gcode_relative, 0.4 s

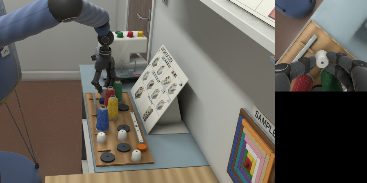R 632 -48 61, 0 0 -100, 65 76 0, 20, tips 0 -22 175, 15 21 178, -15 21 177. Base. Camera 786 -1751 905, 1 90 -45, 100 3 8

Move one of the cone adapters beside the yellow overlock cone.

G91 G1 X11.6 Y-22.2 Z78.9 A0.0 B0.0 C0.0 S5.4
M100 (thumb) 0.0 -2.1 1.0
M100 (index) 0.0 2.1 0.5
M100 (middle) 0.0 2.1 0.6
